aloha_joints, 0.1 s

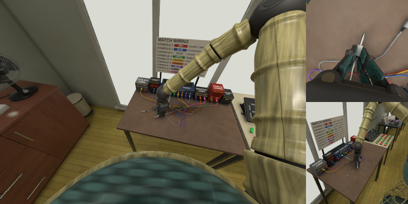R joints 123 13 34 118 -74 -37 -33, 598 -33 37, 0 -1 -100, 91 41 0, 12. Torso joints 629. Base. Camera 130 4 696, 67 4 -74, 6 -100 0
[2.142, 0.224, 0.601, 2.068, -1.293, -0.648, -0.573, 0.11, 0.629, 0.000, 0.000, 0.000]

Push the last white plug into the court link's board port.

[2.178, 0.234, 0.653, 2.032, -1.175, -0.718, -0.527, 0.00, 0.629, 0.000, 0.000, 0.000]
